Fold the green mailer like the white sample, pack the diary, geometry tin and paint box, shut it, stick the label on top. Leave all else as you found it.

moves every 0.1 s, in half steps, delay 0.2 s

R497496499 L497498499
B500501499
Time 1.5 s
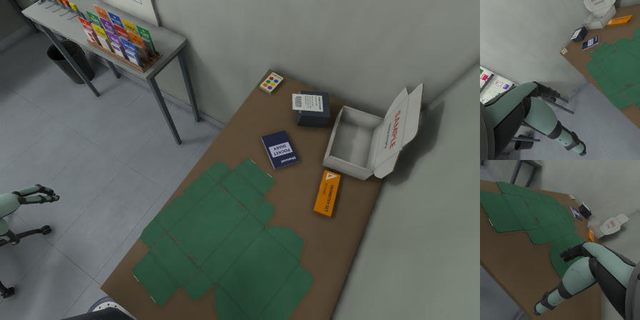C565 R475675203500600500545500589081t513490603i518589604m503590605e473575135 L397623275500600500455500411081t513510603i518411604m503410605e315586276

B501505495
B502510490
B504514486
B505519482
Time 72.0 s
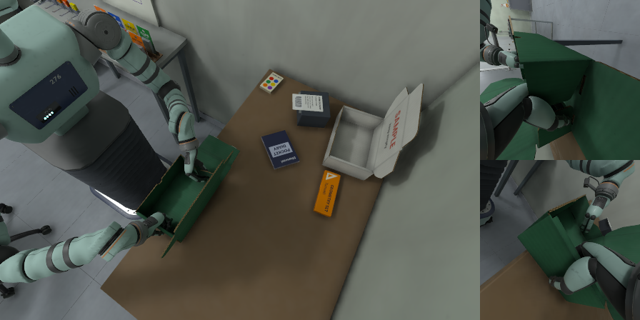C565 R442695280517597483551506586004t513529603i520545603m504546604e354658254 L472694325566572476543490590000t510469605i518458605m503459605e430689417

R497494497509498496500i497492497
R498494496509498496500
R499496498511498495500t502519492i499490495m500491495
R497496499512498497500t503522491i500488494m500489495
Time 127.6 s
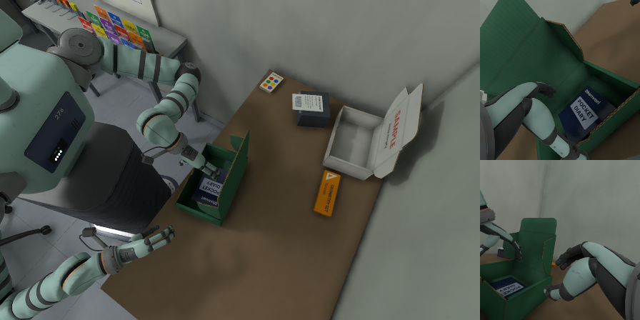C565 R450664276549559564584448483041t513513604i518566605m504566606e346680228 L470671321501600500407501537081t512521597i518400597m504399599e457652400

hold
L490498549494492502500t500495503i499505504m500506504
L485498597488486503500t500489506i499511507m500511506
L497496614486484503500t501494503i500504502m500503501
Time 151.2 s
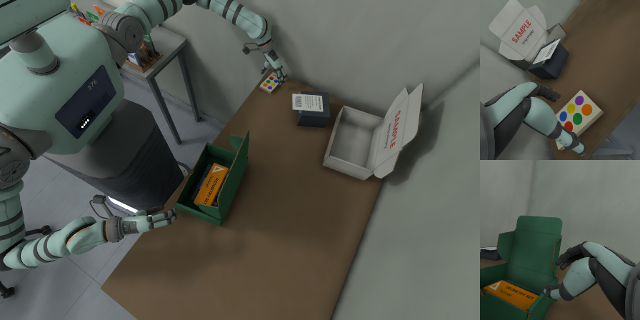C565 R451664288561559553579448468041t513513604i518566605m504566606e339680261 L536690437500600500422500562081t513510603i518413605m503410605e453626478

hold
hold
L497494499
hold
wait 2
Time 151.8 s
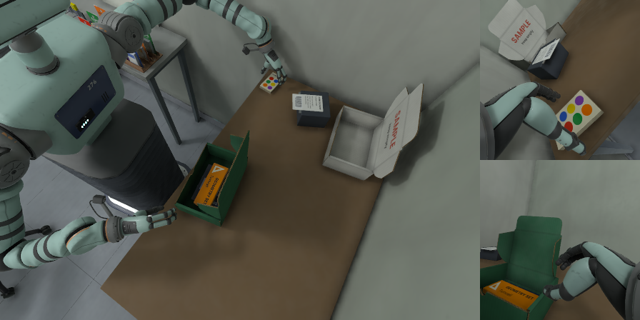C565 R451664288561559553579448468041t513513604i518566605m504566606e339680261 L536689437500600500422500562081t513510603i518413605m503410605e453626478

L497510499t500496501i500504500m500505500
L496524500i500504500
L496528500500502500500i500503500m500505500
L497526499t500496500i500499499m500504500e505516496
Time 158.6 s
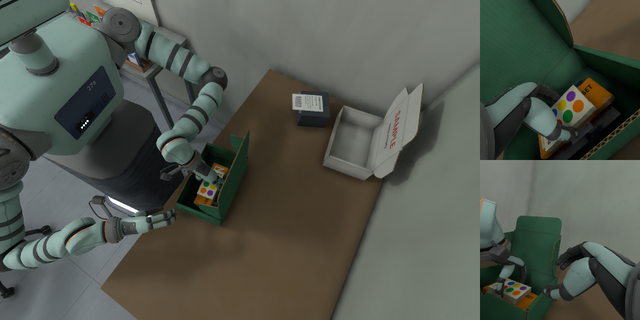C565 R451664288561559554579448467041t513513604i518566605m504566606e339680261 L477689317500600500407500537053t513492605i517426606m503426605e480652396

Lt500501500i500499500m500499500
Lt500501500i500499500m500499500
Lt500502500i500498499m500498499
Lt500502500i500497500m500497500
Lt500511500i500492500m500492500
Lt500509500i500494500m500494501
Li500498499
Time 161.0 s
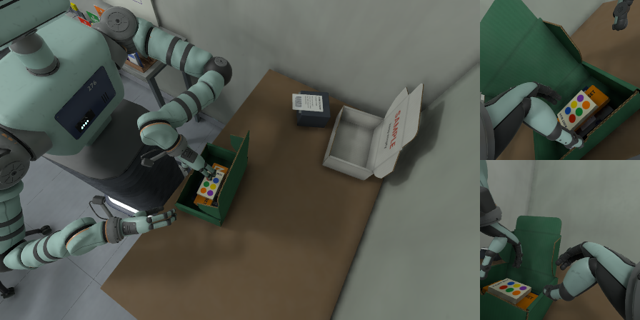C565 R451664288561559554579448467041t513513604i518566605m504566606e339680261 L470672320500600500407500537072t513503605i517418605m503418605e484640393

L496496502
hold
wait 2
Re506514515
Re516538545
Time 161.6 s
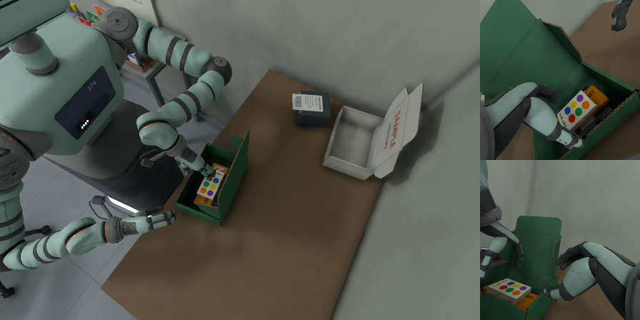C565 R451664288561559554579448467041t513513604i518566605m504566606e339680261 L469672320500600500407500537072t513503605i517418605m503418605e484639393

Re525552567
Re532552580
Re539548586
Re546542587
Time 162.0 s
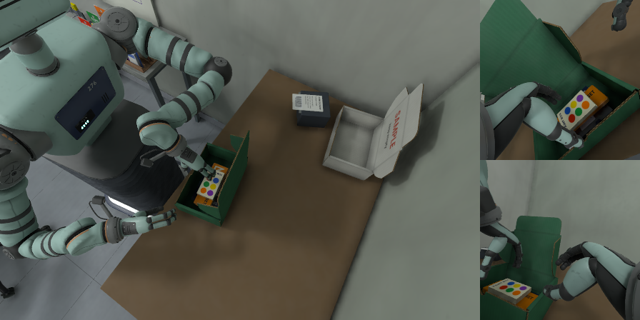C565 R451664288561558554579448467041t513513604i518566605m504566606e344690275 L469672320500600500407500537072t513503605i517418605m503418605e484639393

Re553534588 L499498503
Re552524580
Re534512547
hold
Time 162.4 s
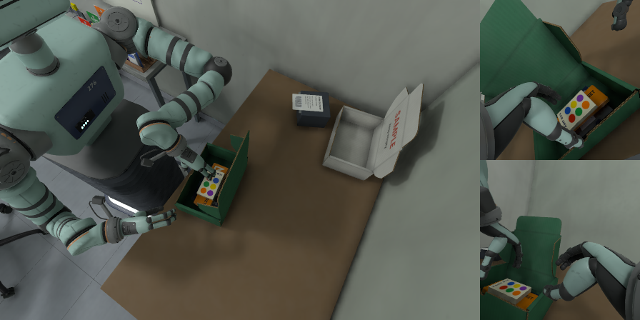C565 R451664288561558554579448467041t513513604i518566605m504566606e354697294 L469672320500600500407500537072t513503605i517418605m503418605e484639393

hold
R520470492489480494500t500502500i500498500m500497499e526486420 L504478498504518483500t500499500i500504501m500502500
R544444480480460489500t500508500i500492500m500492499 L509460496506536467500t500493500i500510501m500508500
R551434473478454488500t500503500i500498500m500499500 L512454493506542461500t500489500i500513500m500512500
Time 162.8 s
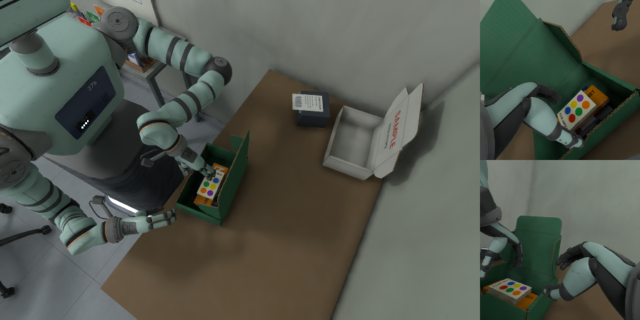C565 R453662287559559555580445474040t513513604i518565605m504566605e357697289 L470670320505600501409504542072t513503605i517419605m503418605e484639393

R550432475477454486500t501512498i500493498m500497499 L513456495506544461500t500490500i500510500m500512500
R549432478475454486500t500502500i500497500m500497500e592434408 L513456499506544461500t499490500i500510500m500512500
R548432480475456486500t500502501i500496501 L511456500506542461500t499490500i500512500m500512500
R549432482477456486500t499500501i500498501m500496501 L513456499506542461500t500491500i500512500m500512500
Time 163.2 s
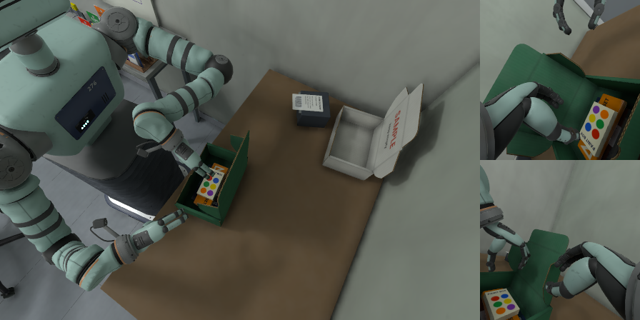C565 R464648281543565562576437514025t513522603i518558604m504561604e376683261 L474661318534594499432526569047t513492605i517433606m503432605e485638396

R548438480477454486500t499502500i500498500m500496500 L514456498506544461500t500491500i500513500m500512500
R547452478477454486500t501511497i500492498m500496499 L514456498508544460500t500490500i500510500m500512500
R548472480478456488500t500501500i500499500m500498500 L513456499508542460500t500488500m500506500
R548504480478456488500t501506499i500496499m500498500 L513458499506542461500t500490499m500503499
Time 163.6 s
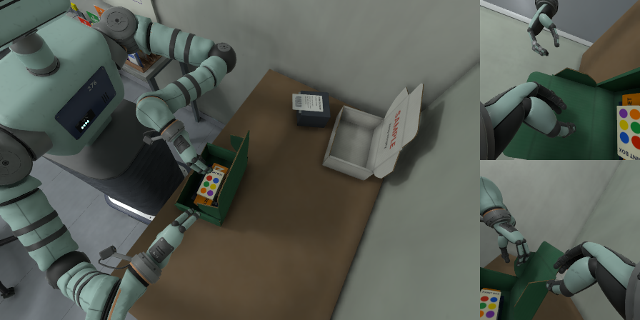C565 R475636276528573563558435550019t513524604i518555605m504556605e396664250 L478651317559580488468537587020t513481605i517448606m503447606e488632403

R551532481475456486500t501512497i499492498m500496499 L515458500506544463500t500495498i500506498m500503499
R550554486475456486500t500497501i500502500m500501500 L515458500506544463500t500498500i500502500m500502500e503450561
R547566498478460488500 L515456500506544461500t500498500i500502500m501500500
R543554532484474492500t499491502 L517458500506544461500t501492498i500504498m500501499
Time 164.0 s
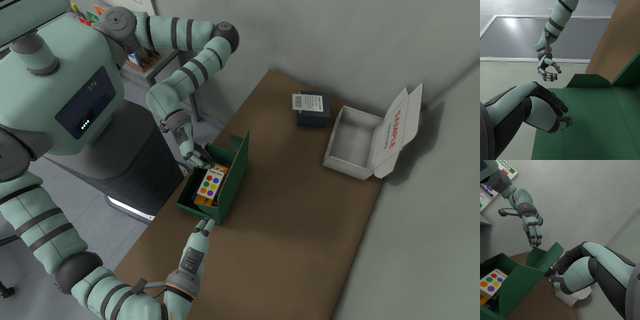C565 R486642271514581557529442576006t514532602i517549604m504553604e413648252 L482641315573561469510536593006t513472604i517454605m503452605e489622415

R542536567492490497500i500503501 L517458500506542463500t500499500i500499500m500501500
R539524586 L517458500506542463500t500498500i500501500m500501500
R536516593 L517456500506544463500t500494498i500503499m500502499
R537512595 L517456500506544463500t500500501i500498500m500500501
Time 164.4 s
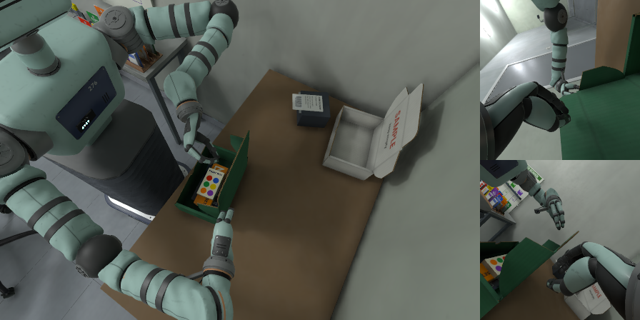C565 R495652283511584553516446583020t513523604i518556605m504556605e423646261 L487632314575540447548522585003t513469604i517454605m503452605e487612427

R534510588 L519458499506544461500m500500501
R519506553 L520462496506544461500m500499501
R504500516500500500500 L526466494507542465500
L546482481505530476500
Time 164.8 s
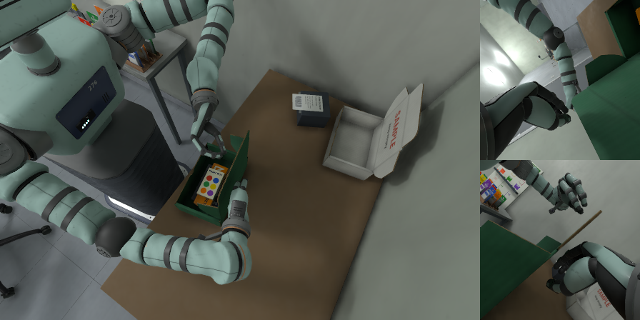C565 R503655300511585552517447583020t513523604i518556605m504556605e428648270 L491623313563522425576500564003t513468605i517453605m503452606e484599432

R495496498 L563498474504516488500
L543504483502506495500
L513498495
hold
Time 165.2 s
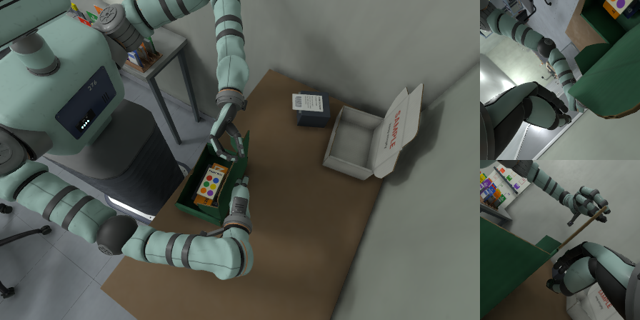C565 R503655300510585552517447583020t513523604i518556605m504556605e428648270 L502621309553517417585488552004t513469605i517452605m503452605e483593427

hold
L496498500
hold
R496498500
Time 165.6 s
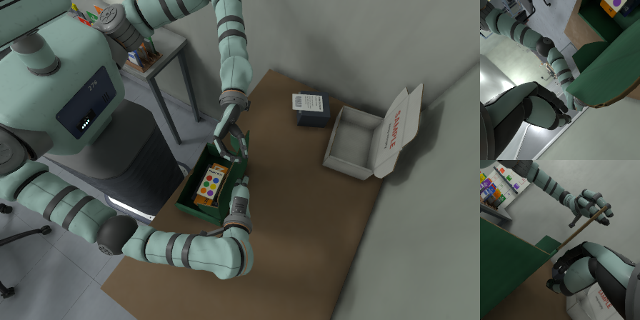C565 R503655300510585552517447583020t513523604i518556605m504556605e428648270 L502621309554517417584488552004t513469605i517452605m503452605e483593426

hold
R494496500
hold
hold
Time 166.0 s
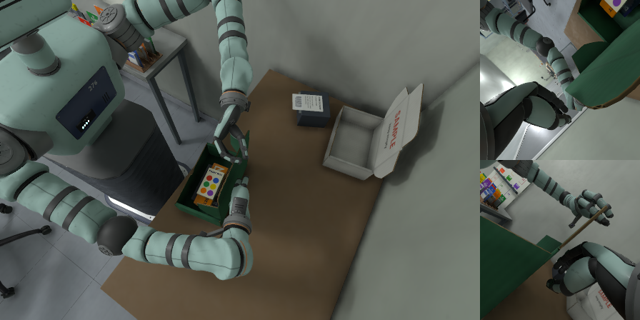C565 R502655300510585552517447583020t513523604i518556605m504556605e428649270 L502621309554517417584488552004t513469605i517452605m503452605e483593426

R498496501
hold
Le497490493
Le494478490
Re506500509 Le491470484
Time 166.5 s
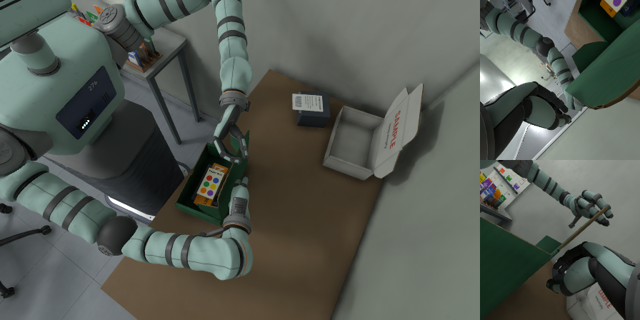C565 R502655300510585552517447583020t513523604i518556605m504556605e428648270 L502621309554517417584488552004t513469605i517452605m503452605e483592426

Le489464479
Le486458476
Le482454471
L496498500500500500500e477448464
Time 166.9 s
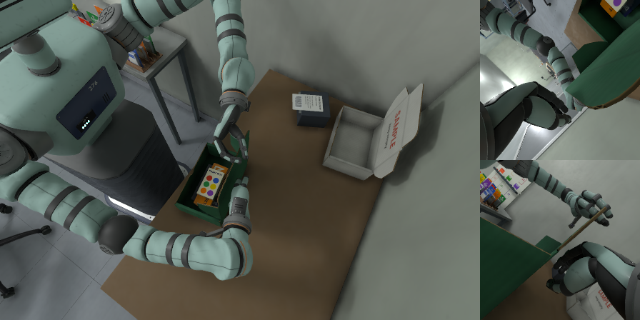C565 R502655300510585552517447583020t513523604i518556605m504556605e428649271 L502621309553517417585488552004t513469605i517452605m503452605e480584423

Le470440452
L498496501e470446452
Le483472468
L498496501
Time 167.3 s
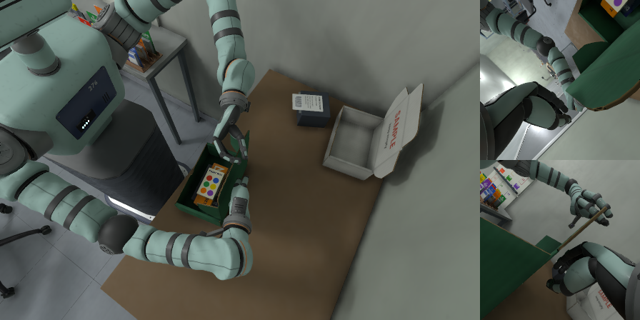C565 R502655300510585552517447583020t513523604i518556605m504556605e428649271 L502621308553517417585488552004t513469605i517452605m503452605e474572415

hold
hold
L496510502
L496522502e523534508
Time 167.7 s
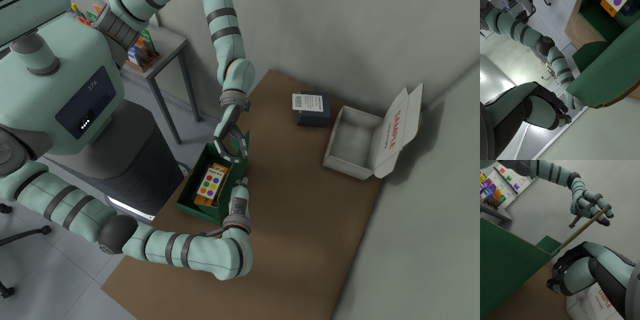C565 R502655300510585552517447583020t513523604i518556605m504556605e428649271 L502621309553517417585488552004t513469605i517452605m503452605e473571414

L497526503500498500500e526540511
L493524505e521534509
L483518507499500498500e517530515
L476514510
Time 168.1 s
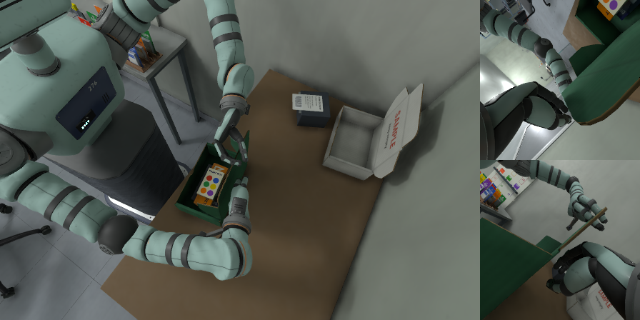C565 R502655300510585552517447583020t513523604i518556605m504556605e428649271 L502626309554517418584488553004t513469605i517452605m503452605e477577417

L472516511498500496500i501499501
L474518511499500492500
L476520510498500490500
L477522512497500486500i502497502
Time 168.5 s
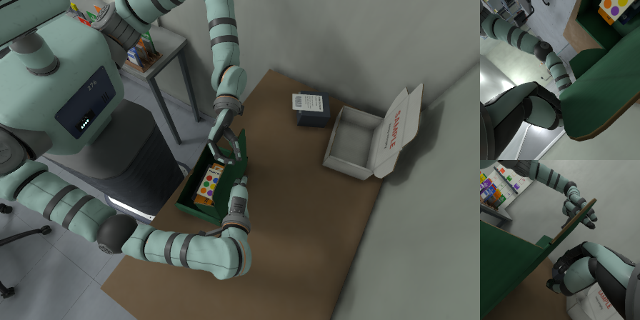C565 R502655300511585552517447583020t513523604i518556605m504556605e428649271 L497627311554514417584487553003t513469605i516454605m503452605e479581422

L477522512497500482500
L478522509496500480500i503497501
L478520509493500477500
L479520511493500473500i504497500
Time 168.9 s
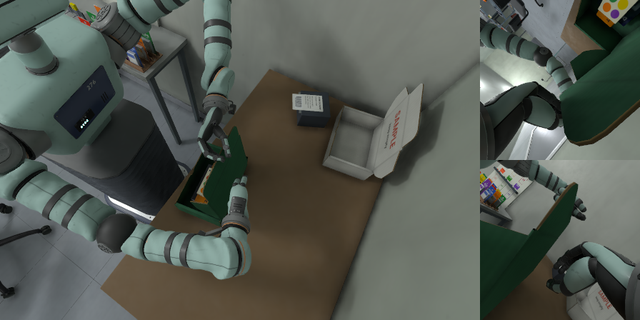C565 R502655300511585552517447583020t513523604i518556605m504556605e428649271 L490628313555505417582481554003t513469605i516453606m503452605e480584425

L480524510492500469500i504495501
L484528509489500468500
L493536505
L503540501500498496500i502496501
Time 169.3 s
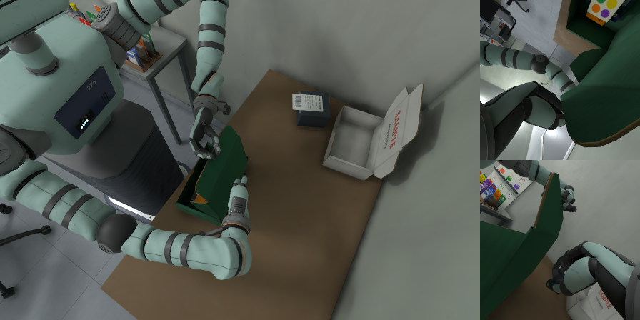C565 R502655300511585552517447583020t513523604i518556605m504556605e428649271 L485630315555488417577469555003t513469605i518454605m503452605e481586425

L506540500504498505500
L504538498505500513500
L502536499504502520500
L504534500504500526500i500499500
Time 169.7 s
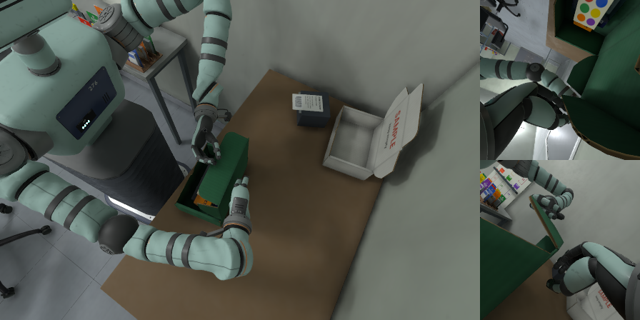C565 R502655300510585552517447583020t513523604i518556605m504556605e428649271 L486639315555487417577468556005t513469605i520451606m503452605e483591422

L503528501502500532500e508518493
L500524500499500535500i499500500e507518495
L500522500499500535500e507522497
L498518501501500534500e506522500
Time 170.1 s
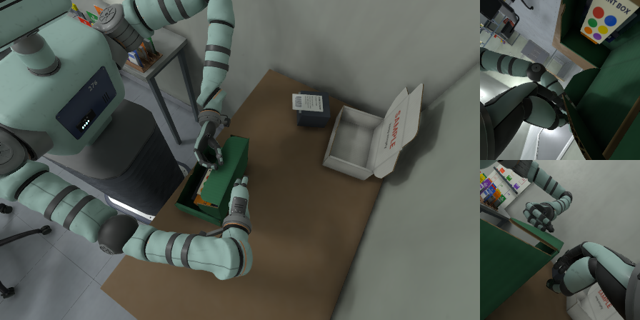C565 R502655300510585552517447583020t513523604i518556605m504556605e428649271 L487646315556500417582484555005t513469605i519451606m503452605e485595422

L498512501500500522500i499500500e504512500
Le503508497
Lt503501500
Lt504501500
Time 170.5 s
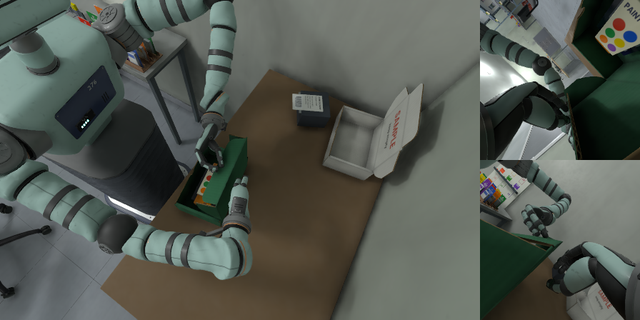C565 R502655300511585552517447583020t513523604i518556605m504556605e428648271 L487649315555510417584500555004t510468605i518451606m503452605e485597422

Lt505501500
R488498503502502499500 L494500502t506501500i500501500
R470498510504506498500 L485502506
R457498516506508498500 L477502507503500501500t507502501
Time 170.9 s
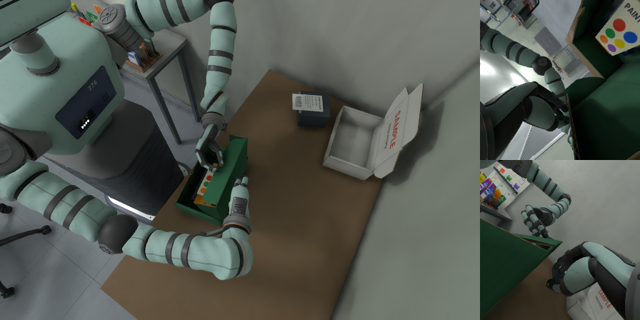C565 R502655300511585552517447583020t513523604i518556605m504556605e427650271 L487649315555511417584500555004t510468604i517451605m503452605e485597422

R451498518508508499500 L475500508
R451500518510510498500 L471504509500502500500
R453504517512512497500 L464514513497500503500
R457508516516512496500i501501500 L457524516495498509500
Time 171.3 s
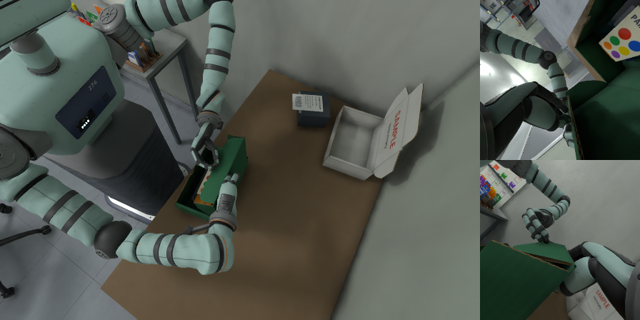C565 R494655304515582555522443579020t513523604i517555605m504556605e417663268 L482650317554511417584500555002t514467604i517452605m503452605e485597424

R459510515516514496500 L453532517492498512500t502505501
R459512517516514496500i501501500 L455540516492500512500t502505501
R462516518515514494500 L459548517495500509500
R469516513511512495500t504500500 L469542513t501505501
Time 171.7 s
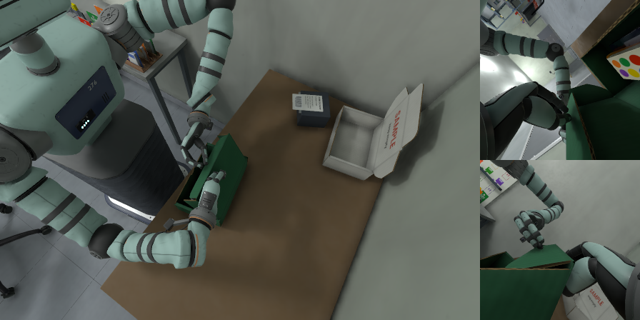C565 R485657307525575561528434570020t510523604i518555605m504556605e406676271 L473656321554511417583508555003t514468604i517452605m503452605e487606424

R483508507t505500500 L483520507499500503500
Rt505500501
Rt506500501 L500500500t500505502
hold
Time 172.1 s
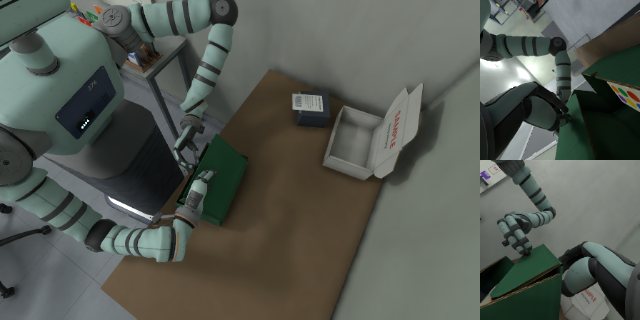C565 R480660309531571563531429564020t510524604i518556605m504556605e400682274 L467663323554511417583512555003t514468604i517452605m503452605e488612424

R490502506t506499501e497508510 L494510502501500502500t499506502e502504488
R473514513 L481530506502500506500
R463524515t506498501 L473544509503500507500
R465528514t507497500 L478546509503500507500
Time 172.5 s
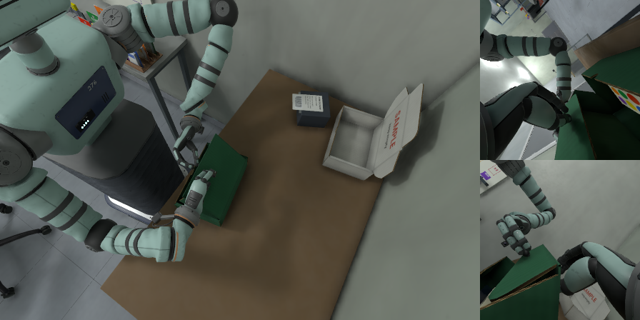C565 R478660310531571564531429564019t511525604i518556605m504556605e398684276 L466665323554512417583512555003t514468604i517452605m503452605e488614422

R469530513t507496501 L483540507503500507500t498505501
R474530511t507495501 L485528506503500507500t497505501
R480530510t506493501 L479510517503500507500t496505501
R486528508 L467490541
